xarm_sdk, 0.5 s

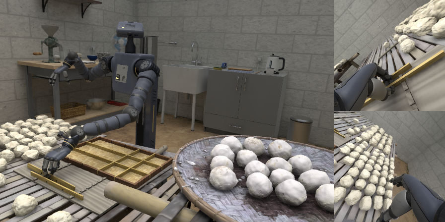R 382 -364 321, 0 0 -100, 100 0 0, 96, tips 15 -12 123, 21 106 124, 4 106 125, -13 107 122, -28 104 102. L 745 335 31, 28 8 -96, -93 -24 -29, 2, tips 15 -37 124, 24 -54 125, 6 -54 125, -10 -40 65, -21 -39 59. Base. Camera 1132 1427 623, -70 -67 -25, -71 71 6
right.set_servo_cartesian([382.2, -363.7, 321.0, -180.0, 0.0, 90.0])
right.set_gripper_position(850)
right.move_thumb(14.9, -12.1, 123.1)
right.move_index(21.1, 105.7, 124.2)
right.move_middle(3.9, 106.3, 125.3)
right.move_ring(-12.5, 106.7, 121.6)
right.move_little(-28.2, 104.4, 102.2)
left.set_servo_cartesian([744.7, 334.6, 30.9, -163.1, 0.2, -75.4])
left.set_gripper_position(18)
left.move_thumb(14.8, -37.1, 124.0)
left.move_index(23.8, -54.0, 124.9)
left.move_middle(6.1, -54.3, 124.9)
left.move_ring(-10.0, -40.2, 64.9)
left.move_little(-21.0, -39.2, 58.6)
base.move(0.0, 0.0, 0.0)

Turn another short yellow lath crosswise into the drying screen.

right.set_servo_cartesian([382.1, -363.8, 321.0, -180.0, 0.0, 90.0])
right.move_thumb(14.9, -12.0, 123.1)
left.set_servo_cartesian([732.4, 332.0, 69.3, -168.6, 0.1, -78.9])
left.set_gripper_position(0)
left.move_thumb(16.7, -51.1, 119.4)
left.move_index(22.8, -48.9, 123.3)
left.move_middle(6.1, -48.3, 121.9)
left.move_ring(-9.9, -40.0, 59.0)
left.move_little(-19.9, -38.9, 54.4)
base.move(0.1, 0.0, 0.0)
